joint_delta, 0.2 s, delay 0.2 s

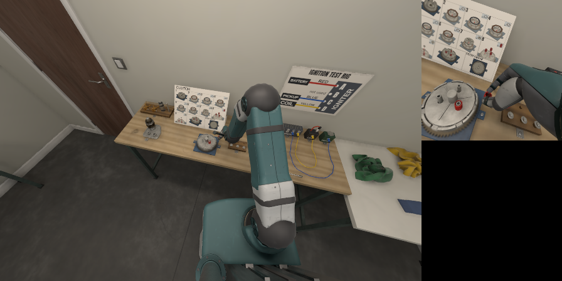R joints -9 46 117 -27 38, 603 123 115, 14 39 -91, 94 -34 0, 5, tips 16 31 124, 16 58 126, 7 45 63. Torso joints 783. Base. Head 1 54. Camera 13 174 876, 59 1 -81, 2 -100 0

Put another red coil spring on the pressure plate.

R407509449542504495t501510497i502491497m500500500 B500500500 E499500
